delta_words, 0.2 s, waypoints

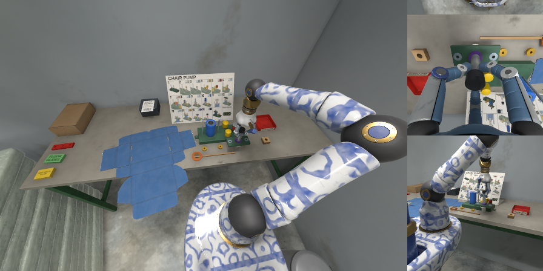R 193 537 448, 0 100 1, -92 0 39, 16, tips 0 -16 146, 14 8 146, -13 8 147. Base. Head -10 51. Camera 678, 0 78 62, 100 0 0

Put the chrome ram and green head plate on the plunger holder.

R down 8 tipleft 1 close 14t500521489i475486483m526484481 B500500500 E499499
